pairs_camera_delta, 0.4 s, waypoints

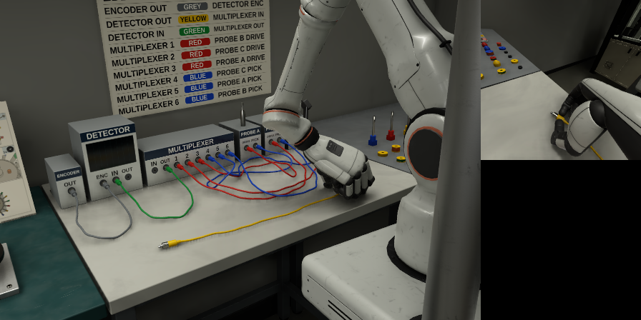R 282 82 1164, 23 73 65, 88 13 -45, 1, tips 25 48 154, 26 79 156, 9 62 105, -14 57 93, -30 55 85. Base. Camera 482, -4 -94 -34

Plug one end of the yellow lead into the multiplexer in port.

position x=+1 y=+4 z=+0 rotation rx=-0.2 ry=+0.1 rz=-0.1 grip=-1 thumb thumb_x=+0 thumb_y=+4 thumb_z=-2 index index_x=+1 index_y=-4 index_z=-3 middle middle_x=+0 middle_y=+0 middle_z=-6 ring ring_x=+0 ring_y=+0 ring_z=-4 little little_x=+1 little_y=+1 little_z=-4 | base forward=+0 left=+0 turn_left=+0.0
